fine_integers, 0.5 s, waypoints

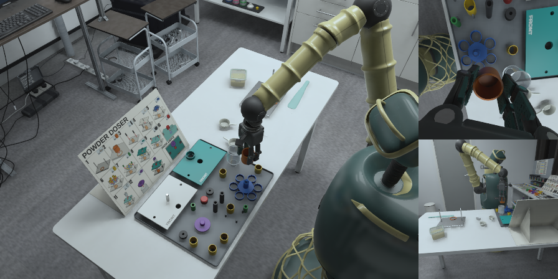R 509 10 148, 0 1 -100, 92 -38 0, 46. Base. Camera 160 798 1185, 37 -55 -75, -84 -55 -1
50929,974,14799,-26061,-17377,-130,4642,0,0,0

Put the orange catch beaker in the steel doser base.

54144,-11318,14842,-26398,-16999,-105,3875,-17,-1,1
